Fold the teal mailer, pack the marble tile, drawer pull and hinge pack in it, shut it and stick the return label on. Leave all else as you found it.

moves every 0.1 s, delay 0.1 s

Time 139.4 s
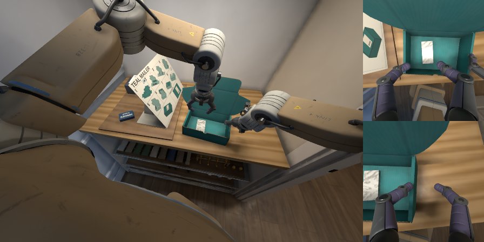C549 R568621345517584552595500469045t500469645i500531647e580538265 L522602354506596528597500477058t500537646i500463647e468515331 E532549

hold
Rt500499501
hold
hold
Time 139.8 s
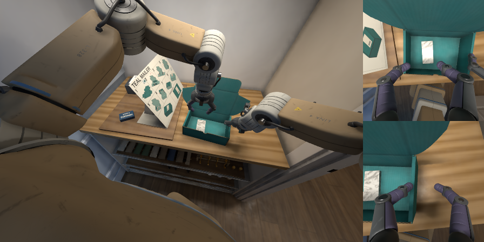C549 R569622345516584553595501469045t500469645i500531647e581538265 L522603354506596528597500477058t500537646i500463647e469515331 E532549

Rt500498502 L501498499
hold
L501499498
hold
hold
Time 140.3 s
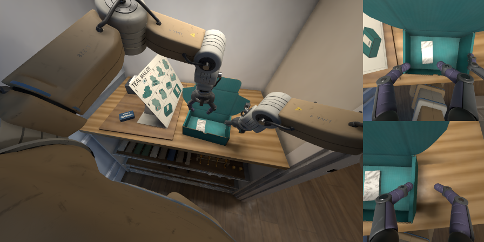C549 R569622345516583553595501469046t500469646i500531647e581538265 L523603354506596528597500477058t500537646i500463647e469515331 E532549

hold
Lt500502500i500498500
Lt500511502i500489502
Lt500524503i500476503
Lt500531500i500470500
Rt500498501 Lt500525498i500474498
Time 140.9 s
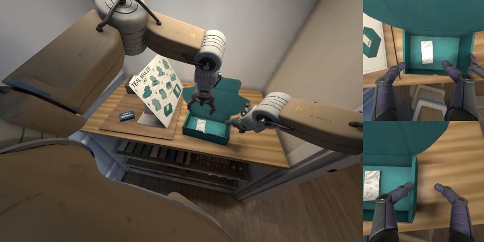C549 R569622345516583553595502469046t500469646i500531647e581538265 L523603354506596528597500477091t500555649i500447650e469515331 E532549

Li500484497
Lt500506498
hold
Rt500498502
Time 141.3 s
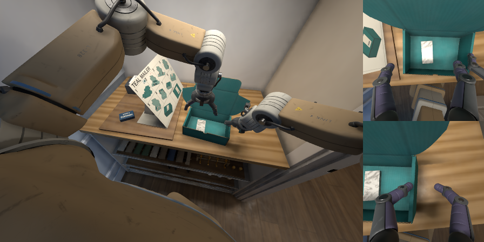C549 R569622345516583553595502469046t500469646i500531647e581538265 L523603354506596528597500477126t500574646i500427647e469515331 E532549

R501498497 L495500493497496500500t500488500i500512500
R501487496 L485503482494490500500t500487500
R498473490 L475506471491485499500t500488500i500511500e485498505
R493460478t500500499 L469508464488481499500t500493499i500510499e479496506
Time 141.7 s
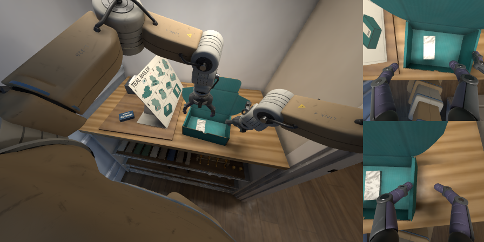C549 R569618344517584552595501469048t500467648i500531647e581536264 L518604349504597523599499486109t500563646i500437647e467516332 E532549

R495454465499501499500t500501498 L464510462486478499500t500495500i500511500
R504455458498502497500 L463513465487476499500t500495500i500511500
R513459455497504495500t500501499 L462515472488476499500t500494500i500512499
R519463454496505494500e512463482 L462516477489476498500t500493500i500511496
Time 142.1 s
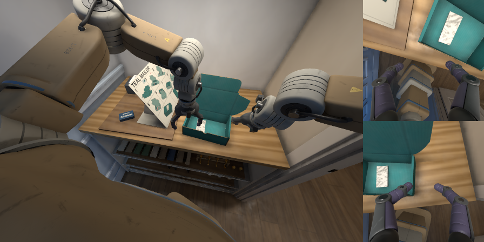C549 R569600330520584551594497467047t500468646i500531647e588522260 L504609335502600506598497519090t500556646i500449647e456516336 E532549

R523467451495505493500e505454479 L460517481490476497500t500492500i500512491
R525473448495505493500e500452476 L459517484491476496500t500492500i500513485
R526478447495506493500e499459475 L458516489492476496500t500492497i500511488
R527482445494507492500e497463475 L456516493493475496500t500492493i500510492
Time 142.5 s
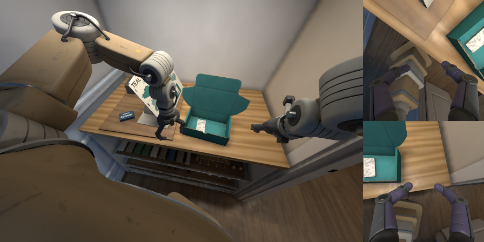C549 R579588310531584545591487461046t500468646i500531647e592504251 L487617327508599494585497553063t500546646i500467635e436524339 E532549

R525485450495506493500e497471477 L454514498494475496500t500492490i500510497
R522487458496505494500e499477480 L450514501495474497500t500488487i500506499
R515492471497504496500e498485487 L448512503496474497500t500490490i500505500
R507496486 L446508505497474497500t500492494i500504500
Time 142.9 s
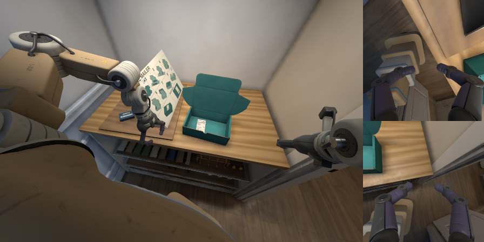C549 R588582292542582538587477456046t500468646i500531647e592491241 L467623327517598490559498581040t500533633i500476630e409533333 E532549

L443505507498474498500t500495498
L440504508499474498500t500495500
L438501508500475498500t500495500
L437499508501476498500t500495499i500502499
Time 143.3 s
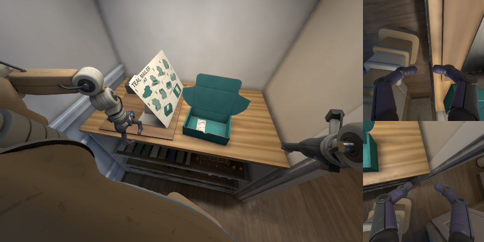C549 R589582290543582537586475455046t500468646i500531647e591489239 L443626330524597495525499597029t500525630i500480630e384540313 E532549

L436497507501477499500t500493498i500508497
L438496505502478500500t500499500i500503500e481500450
L438494504502477500500t500496499i500507497e486490458
L437492503503477501500t500501501i500496502e490488462
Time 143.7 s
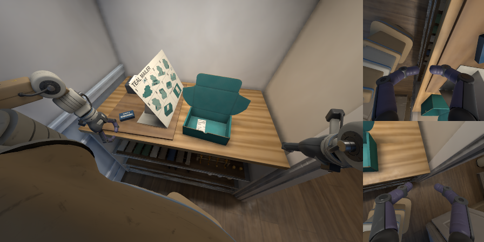C549 R590581290543583537586475455046t500468646i500531647e592489240 L416625334527596505491497600020t500520629i500484629e372543288 E532549

R501499498500500500500 L444492503503480501500e494494470
L453494502502483501500
L470495501501488501500i500497501
R500498499 L487496500
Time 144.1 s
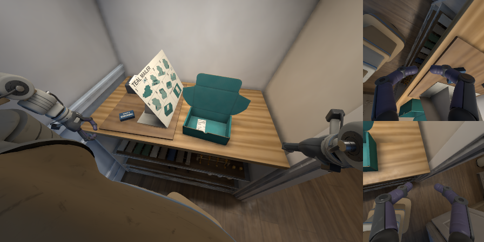C549 R590581290543583536586475455046t500468646i500531647e592489240 L394622336524596515464494593023t500520630i500481630e369540275 E532549

L498498499
hold
hold
hold
hold
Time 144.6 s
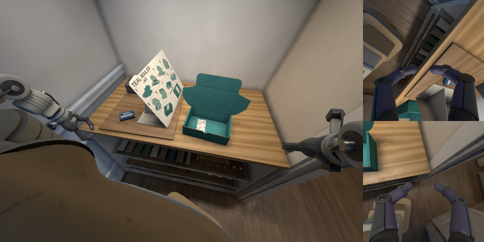C549 R590581290543583536586475455046t500468646i500531647e592489240 L392622336523596516462494592024t500521630i500480631e369540273 E532549

B498503493
B494509482
B490515469
B487521457
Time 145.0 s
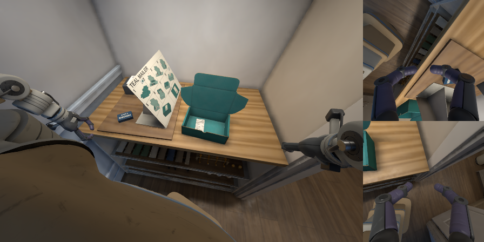C549 R589582290543583536586475455046t500468646i500531647e592489241 L391622335523596516462494592024t500521630i500480631e368540272 E532549

B484527446
B481532437
B480535430
B478538424
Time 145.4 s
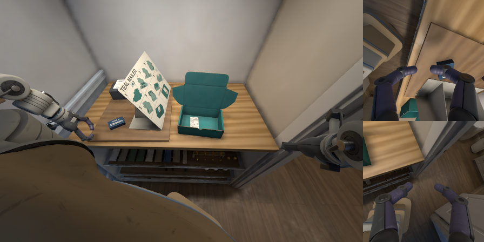C549 R589581290543583537586475455046t500468646i500531647e593489242 L392622336523596516462494592024t500521630i500480631e369540270 E532549

B477539422
B477539422
B479537425
B480535429
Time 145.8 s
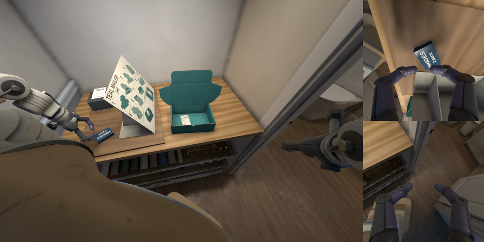C549 R590581290543583537586475455046t500468646i500531647e594489243 L392622336523596516462494592024t500521630i500480631e370540270 E532549

B481532436
B483528444
B487522456
B490516468
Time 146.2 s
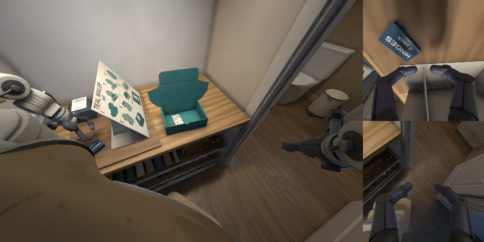C549 R590581290543583537586475455046t500468646i500531647e594489241 L392622336523596516462494592024t500521630i500480631e370540272 E532549

B494509481
B497504492
B496505493
B490511486
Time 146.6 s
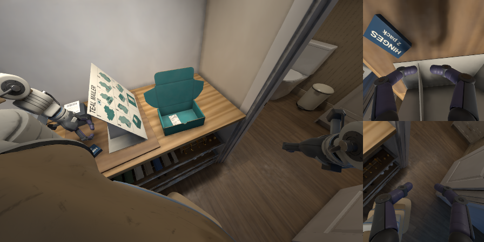C549 R590581290543583537586475455046t500468646i500531647e593489240 L392622335523596516462494592024t500521630i500480631e369540273 E532549

B483519476
B478526468
B474531462
B470535457
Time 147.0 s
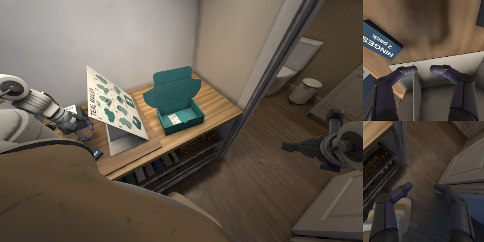C549 R589581290543583537586475455046t500468646i500531647e593489241 L391622335523596516462494592024t500521630i500480631e370540272 E532549

B467537453
B468538453
B469537454
B470536456
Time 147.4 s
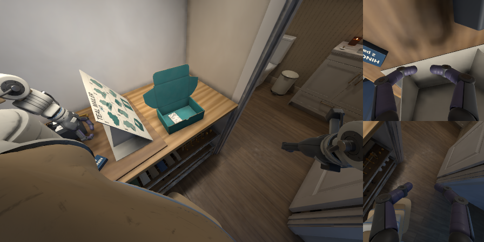C549 R590581290543583537586475455046t500468646i500531647e594489242 L392622336523596516462494592024t500521630i500480631e371540272 E532549

B473531461
B478525469
B482520476
B489512485
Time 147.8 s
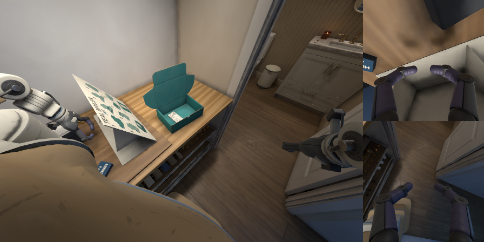C549 R590581290543582537586475455046t500468646i500531647e594489241 L393622336523596516462494592024t500521630i500480631e371540273 E532549

hold
hold
hold
hold
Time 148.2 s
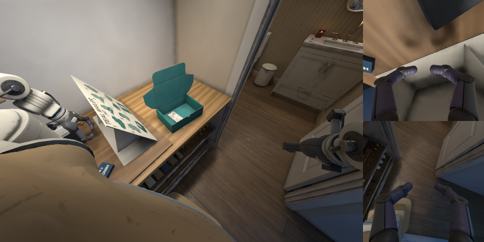C549 R590581290543583537586475455046t500468646i500531647e592489239 L392622336523596516462494592024t500521630i500480631e369540273 E532549

hold
hold
hold
hold
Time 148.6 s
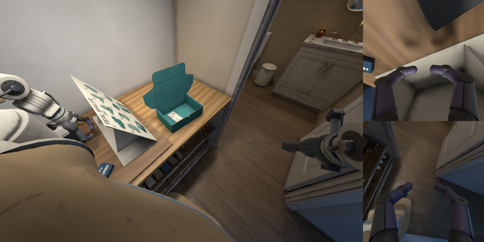C549 R590581290543583536586475455046t500468646i500531647e592489240 L392622336523596516462494592024t500521630i500480631e369540273 E532549

L491499508499492499500
L480499518497483498500
L473500525496478497500
L472500526496477497500
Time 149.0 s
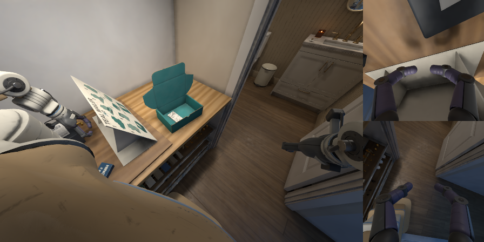C549 R590581290543583537586475455046t500468646i500531647e592489240 L386622341522596516448498585024t500521630i500480631e369540277 E532549

L473500525496476498500
L475499523496475498500
L477499522496475498500
L479500521496475498500
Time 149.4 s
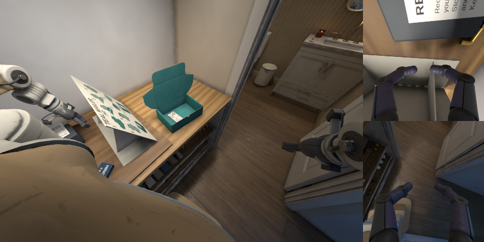C549 R590581290543583537586475455046t500468646i500531647e592489239 L375623352521596518421506561024t500521630i500480631e371539287 E532549

L479500519496476499500
L478499517495475500500
L479498514494476501500
L478499512493476502500
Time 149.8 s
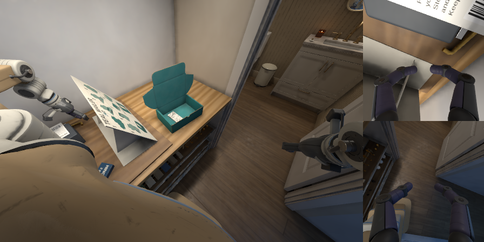C549 R590581290543583537586475455046t500468646i500531647e592489239 L366624360517597517405511529024t500521630i500480631e376539299 E532549

L480500509494477503500
L482501505493476504500e529507538
L484501502494476505500e529510533
L487499501495477506500e525511525
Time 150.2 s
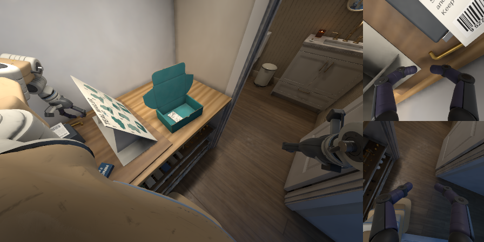C549 R590581290543583537586475455046t500468646i500531647e592489239 L357625364508599511401509493024t500521630i500480631e386541315 E532549

L489503496494477506500
L492502496495480505500
L496501496497488503500
L499499497
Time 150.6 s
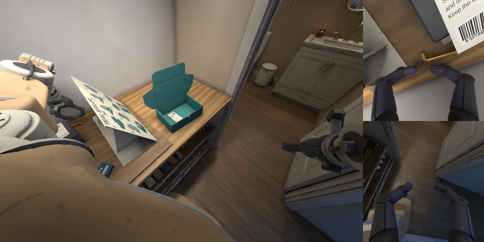C549 R590581290543583537586475455046t500468646i500531647e592489239 L352626363499600505407501463024t500521630i500480631e394546323 E532549

hold
hold
hold
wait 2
L502498496
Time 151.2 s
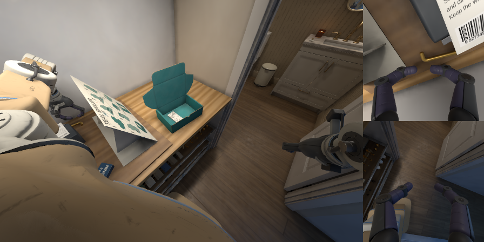C549 R590581290543583537586475455046t500468646i500531647e592489239 L352626363498600504407500462024t500521630i500480631e395546323 E532549

hold
hold
hold
L503511496
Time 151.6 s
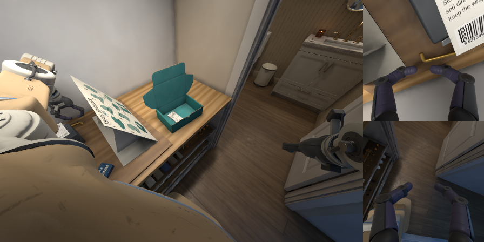C549 R590581290543583537586475455046t500468646i500531647e592489239 L352626363498600504408500462024t500521630i500480631e395546323 E532549

L503522495
L502524495
L502520495
L502515497
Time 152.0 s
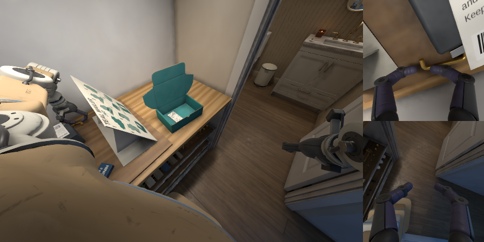C549 R590581290543583537586475455046t500468646i500531647e592489239 L353635362498600504407500462024t500521630i500480631e393548321 E532549

L501511498
L501506498
hold
Lt500501502
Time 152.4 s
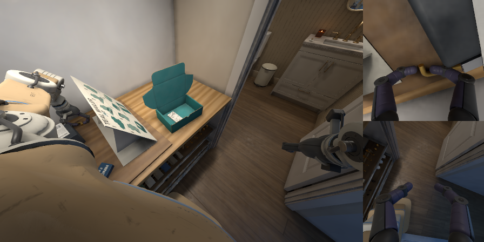C549 R590582290543583537586475455046t500468646i500531647e591489240 L352639362497600504408499462023t500520629i500480631e392551321 E532549

hold
L501500499
L502498499501498499500t500502502
L502497498500495499500t500502502
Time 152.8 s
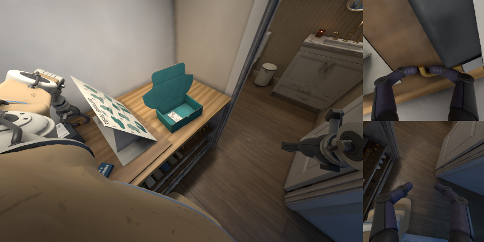C549 R589582290543583536586475455046t500468646i500531647e591489240 L352639362497600504408499461023t500520630i500480631e393551321 E532549

L501496497500490498500
L502496497499487498500
L503498497499490499500
L503499498500494500500t500499499
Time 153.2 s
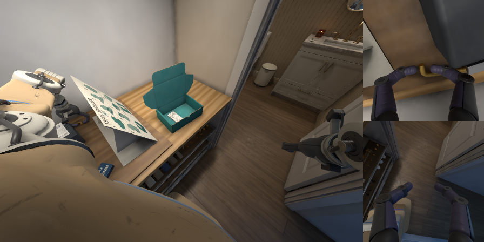C549 R590581290543583536586475455046t500468646i500531647e592489239 L353639362498600503414500448025t500521631i500480631e395552322 E532549

L501500497
L501500497
hold
hold
